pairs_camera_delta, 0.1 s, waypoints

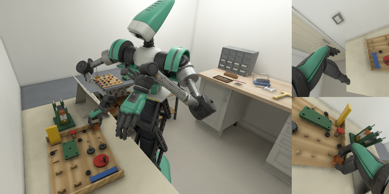R -339 194 1137, -1 87 49, -98 8 -16, 23, tips 15 28 124, 25 65 125, 6 65 125, -10 40 59, -21 40 54. L -63 108 625, -1 87 48, 54 -40 74, 96, tips 15 12 123, 21 -106 124, 4 -106 125, -13 -107 122, -28 -104 102. Base. Camera 1631, 2 -88 -48

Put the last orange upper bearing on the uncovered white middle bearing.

R: position x=+1 y=-19 z=-12 rotation rx=+0.0 ry=+0.2 rz=+0.2 grip=-14 thumb thumb_x=+4 thumb_y=+33 thumb_z=-14 index index_x=-3 index_y=-18 index_z=-6 middle middle_x=-1 middle_y=-17 middle_z=-7 ring ring_x=+0 ring_y=+1 ring_z=-2 little little_x=+0 little_y=+0 little_z=-2 | L: position x=+0 y=+0 z=+0 rotation rx=-0.1 ry=-0.1 rz=+0.0 | base forward=+0 left=+0 turn_left=+0.0
